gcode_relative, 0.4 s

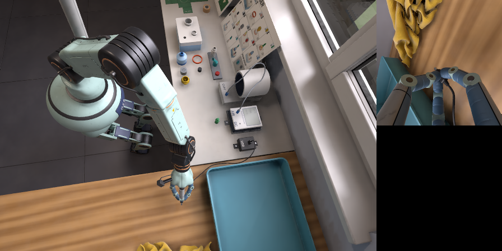R 355 -446 73, 2 -72 -69, -2 69 -72, 3, tips 0 -5 144, 12 4 146, -11 4 146. Base. Camera 352 -428 913, 2 33 -94, 100 2 3

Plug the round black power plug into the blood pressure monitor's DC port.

G91 G1 X23.2 Y37.5 Z19.3 A5.0 B-4.5 C-7.1 S0.0
M100 (middle) -0.9 1.0 0.0
